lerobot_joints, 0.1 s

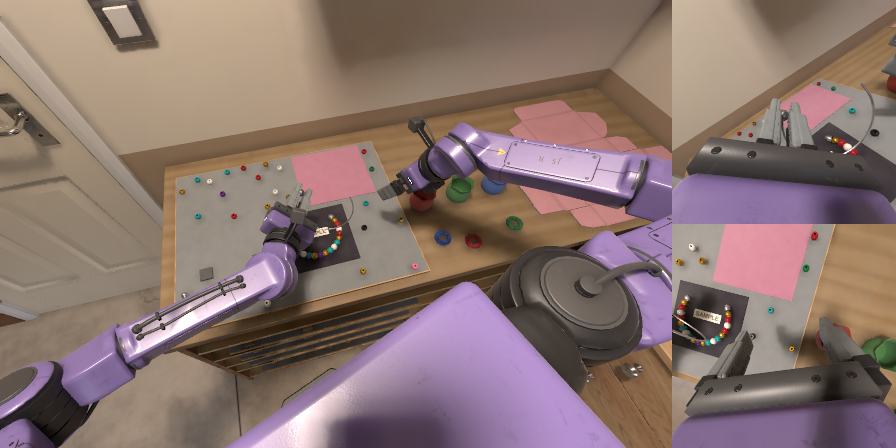R joints 85 107 75 131 52 54 9, 418 -411 942, 50 6 -87, 12 -99 0, 94. L joints 57 12 84 97 -43 53 45, 491 -194 973, 72 -68 -14, -63 -56 -54, 13. Torso joints 803. Base. Head -32 58. Camera 108 -38 1504, 44 -28 -85, -54 -84 0
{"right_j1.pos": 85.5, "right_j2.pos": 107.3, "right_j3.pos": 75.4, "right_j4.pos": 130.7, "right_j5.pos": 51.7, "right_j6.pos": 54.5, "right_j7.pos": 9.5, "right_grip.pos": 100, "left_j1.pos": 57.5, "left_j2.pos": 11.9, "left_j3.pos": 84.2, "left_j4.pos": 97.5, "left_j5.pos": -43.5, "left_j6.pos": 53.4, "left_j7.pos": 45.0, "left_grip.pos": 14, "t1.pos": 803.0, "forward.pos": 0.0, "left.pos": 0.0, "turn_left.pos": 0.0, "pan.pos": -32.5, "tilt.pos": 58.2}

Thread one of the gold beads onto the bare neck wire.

{"right_j1.pos": 85.5, "right_j2.pos": 106.8, "right_j3.pos": 75.4, "right_j4.pos": 130.7, "right_j5.pos": 51.2, "right_j6.pos": 54.8, "right_j7.pos": 10.0, "right_grip.pos": 100, "left_j1.pos": 57.5, "left_j2.pos": 12.3, "left_j3.pos": 84.3, "left_j4.pos": 97.5, "left_j5.pos": -43.4, "left_j6.pos": 53.0, "left_j7.pos": 45.3, "left_grip.pos": 0, "t1.pos": 803.0, "forward.pos": 0.0, "left.pos": 0.0, "turn_left.pos": 3.4, "pan.pos": -32.5, "tilt.pos": 58.2}
